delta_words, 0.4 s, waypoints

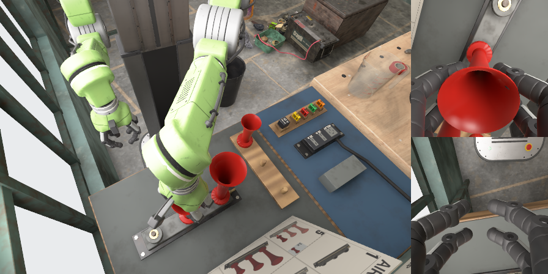R -222 594 341, 0 100 0, 93 0 36, 17, tips 18 -17 146, 18 17 146, -18 16 146, -18 -16 146. L -30 541 142, 0 100 0, -82 0 58, 28, tips 19 21 146, 18 -22 146, -18 -22 147, -18 22 146. Base. Camera 715, 2 86 50, 100 -3 0

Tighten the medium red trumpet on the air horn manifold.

R right 0 tipaway 0 close 1t500500501i500500500m500500500r500500499 L up 1 away 1 ccw 1 open 16t500508500i500492500m500491500r500507500 B500500500
